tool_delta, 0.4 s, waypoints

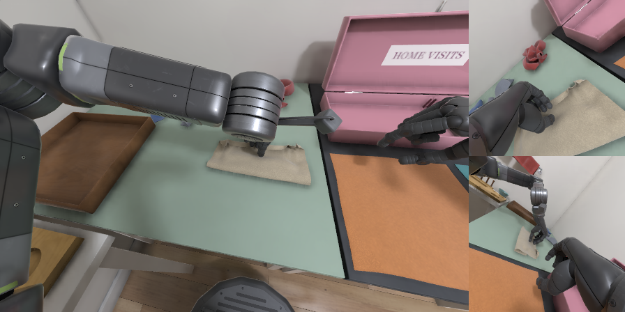R 286 245 186, -45 87 21, -78 -50 38, 25, tips 15 19 124, 15 75 125, 6 43 74, -10 40 66, -22 39 59. L 49 318 269, 0 100 0, -18 0 -98, 12, tips 15 -33 124, 21 -60 126, 4 -60 125, -12 -61 121, -28 -63 109. Base. Head 12 32. Camera 1117, -6 79 61, 100 7 0

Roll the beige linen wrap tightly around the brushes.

R500500500500500500499t500500500i500500500m500500499r500500500l500499500 L500500504502500500499t500500500i500500500m500500500r500500500l500500500 B499500500 E499499
